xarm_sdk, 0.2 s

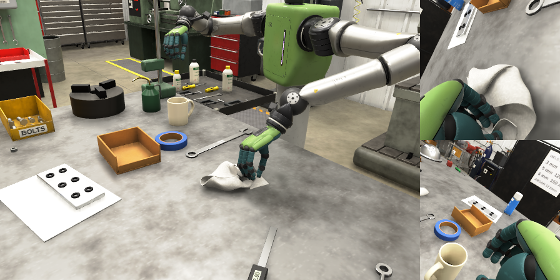R 477 -119 1136, 8 37 -93, 70 64 32, 25, tips 15 27 124, 21 66 125, 4 67 126, -13 67 121, -28 70 110. L 428 480 927, 5 24 -97, -99 16 -2, 10, tips 15 -33 124, 21 -57 126, 4 -60 126, -13 -58 122, -28 -62 109. Camera 799 1168 1398, -30 -85 -43, -94 33 1
right.set_servo_cartesian([476.9, -118.8, 1135.7, 161.1, -11.7, 136.5])
right.set_gripper_position(218)
right.move_thumb(15.2, 27.0, 124.1)
right.move_index(21.0, 66.3, 125.1)
right.move_middle(4.1, 66.9, 125.6)
right.move_ring(-12.5, 67.0, 121.5)
right.move_little(-27.6, 69.5, 109.6)
left.set_servo_cartesian([428.1, 480.3, 927.3, -179.1, 14.0, -98.8])
left.set_gripper_position(91)
left.move_thumb(15.5, -33.1, 124.4)
left.move_index(20.8, -57.1, 126.0)
left.move_middle(3.7, -59.8, 125.6)
left.move_ring(-12.6, -58.1, 122.1)
left.move_little(-27.7, -61.8, 109.0)

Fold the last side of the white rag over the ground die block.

right.set_gripper_position(217)
right.move_thumb(15.2, 27.0, 124.2)
right.move_middle(4.0, 66.7, 126.4)
right.move_ring(-12.5, 66.9, 121.3)
right.move_little(-27.6, 69.7, 109.6)
left.set_servo_cartesian([428.3, 480.1, 927.4, -179.1, 14.0, -98.8])
left.set_gripper_position(7)
left.move_thumb(15.0, -37.1, 124.4)
left.move_index(20.8, -50.1, 125.5)
left.move_middle(3.7, -53.7, 125.6)
left.move_ring(-12.6, -52.0, 121.5)
left.move_little(-27.7, -56.8, 109.0)
